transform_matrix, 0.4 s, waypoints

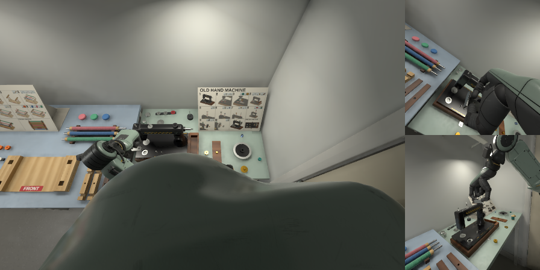R 474 172 298, -2 2 -100, 91 -41 -2, 7, tips 22 37 128, 25 73 131, 8 54 76, -14 52 67. Base. Camera 90 -23 982, 43 -17 -89, -36 -93 0
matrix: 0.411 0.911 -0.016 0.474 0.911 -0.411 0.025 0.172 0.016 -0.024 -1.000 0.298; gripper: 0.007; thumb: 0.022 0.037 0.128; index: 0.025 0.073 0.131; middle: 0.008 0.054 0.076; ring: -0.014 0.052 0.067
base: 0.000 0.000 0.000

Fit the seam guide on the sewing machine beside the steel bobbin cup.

matrix: 0.486 0.872 0.057 0.488 0.872 -0.488 0.032 0.144 0.055 0.034 -0.998 0.164; gripper: 0.000; thumb: 0.023 0.045 0.125; index: 0.026 0.065 0.127
